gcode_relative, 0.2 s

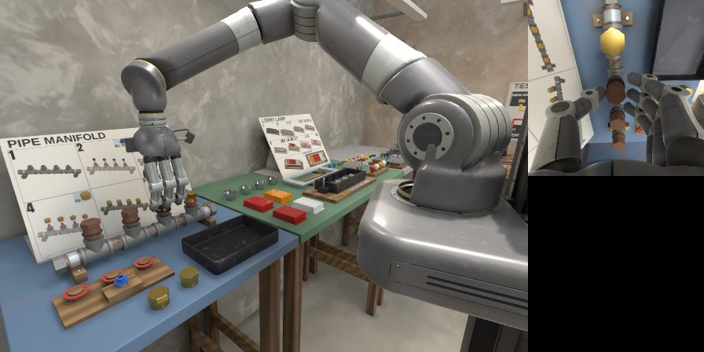R 643 64 967, 0 0 -100, -94 35 0, 37, tips 0 -30 176, 30 26 178, 0 29 179, -30 25 178. Base. Camera 119 510 1199, 45 -85 -27, -88 -47 -1

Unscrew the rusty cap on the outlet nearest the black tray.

G91 G1 X0.4 Y0.6 Z0.1 A0.0 B0.1 C-21.7 S47.0
M100 (thumb) 0.0 -3.8 -0.8
M100 (index) 0.0 2.5 -0.5
M100 (middle) 0.0 2.8 0.0
M100 (ring) 0.0 3.5 -0.5
